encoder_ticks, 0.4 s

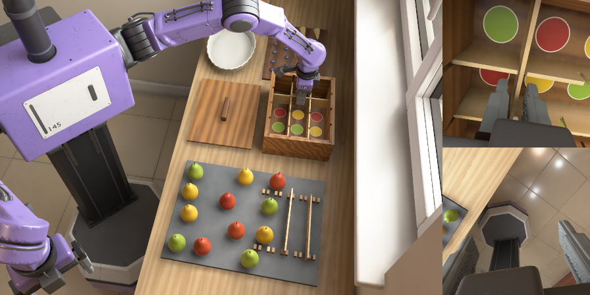R joints 154 4 11 75 21 -97 39, 553 -207 399, 0 0 -100, 0 -100 0, 94. L joints 128 38 -48 84 42 -47 -23, 305 676 59, 0 0 -100, 70 -71 0, 20. Torso joints 811. Base. Camera 929 -111 1205, -45 33 -83, 60 80 -1
3801,2095,2178,2899,2282,950,2495,94,3510,2485,1500,3006,2528,1510,1786,20,811,0,0,2048

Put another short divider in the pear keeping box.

3802,2095,2178,2900,2282,950,2495,94,3533,2468,1480,3018,2527,1494,1792,29,812,0,0,2048
